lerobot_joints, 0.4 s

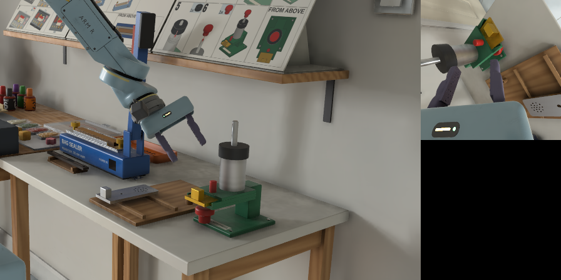R joints -45 44 -37 111 -41 42 -26, 549 33 140, 17 -64 -74, -78 37 -50, 52. Torso joints 514. Base. Camera -140 -811 425, 66 72 -23, 74 -67 5
{"j1.pos": -45.3, "j2.pos": 44.2, "j3.pos": -37.0, "j4.pos": 110.7, "j5.pos": -40.5, "j6.pos": 42.4, "j7.pos": -25.9, "grip.pos": 72, "t1.pos": 514.5, "forward.pos": 0.0, "left.pos": 0.0, "turn_left.pos": 0.0}

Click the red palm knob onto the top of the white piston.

{"j1.pos": -49.7, "j2.pos": 57.1, "j3.pos": -35.8, "j4.pos": 107.8, "j5.pos": -54.1, "j6.pos": 49.7, "j7.pos": -42.7, "grip.pos": 72, "t1.pos": 514.5, "forward.pos": 0.0, "left.pos": 0.2, "turn_left.pos": 0.0}
